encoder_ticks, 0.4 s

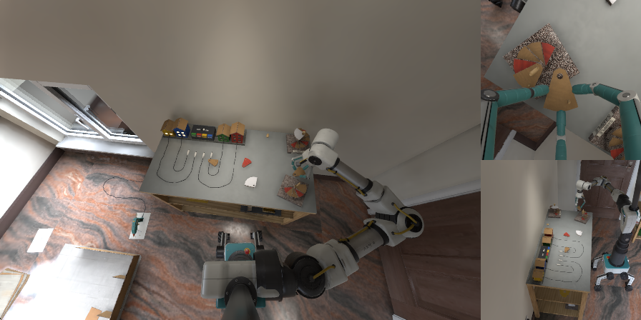R joints 102 72 -77 125 101 -103 57, 488 -337 163, 1 0 -100, 100 -3 1, 40, tips 0 -27 198, 23 13 199, -22 13 199. Torso joints 259. Base. Camera 144 -11 964, 46 0 -89, -2 -100 -1
3207,2864,1171,3474,3196,873,2692,40,0,-27,198,23,13,199,-22,13,199,259,0,0,2048

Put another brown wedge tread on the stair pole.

3204,2929,1179,3518,3211,870,2779,25,0,-18,197,11,4,195,-11,7,195,259,0,0,2048
